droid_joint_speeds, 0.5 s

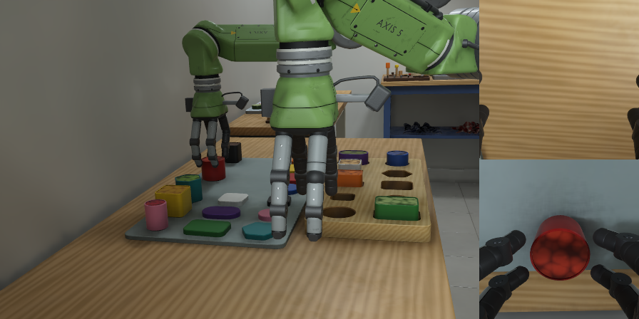R joints -13 41 12 39 143 114 66, 641 -65 59, 0 0 -100, 0 100 0, 57, tips 18 -36 147, 18 37 147, -18 37 146, -18 -37 147. L joints 45 -29 79 63 119 149 -17, 341 460 138, 0 0 -100, 0 100 0, 126, tips 18 74 147, 18 -74 147, -18 -74 147, -18 74 147. Torso joints 793. Base. Camera 244 1045 342, 28 -93 -24, -96 -27 -5

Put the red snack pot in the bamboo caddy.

[0.00, 0.02, -0.05, -0.02, 0.03, -0.07, 0.04, 0.81, 0.000, 0.018, -0.003, 0.000, -0.025, -0.004, 0.000, -0.023, -0.004, 0.000, 0.023, -0.004, 0.00, 0.00, 0.00, 0.00, 0.00, 0.00, 0.00, 0.00, 0.000, 0.000, 0.000, 0.000, 0.000, 0.000, 0.000, 0.000, 0.000, 0.000, 0.000, 0.000, 0.000, 0.000, 0.000, 0.000]
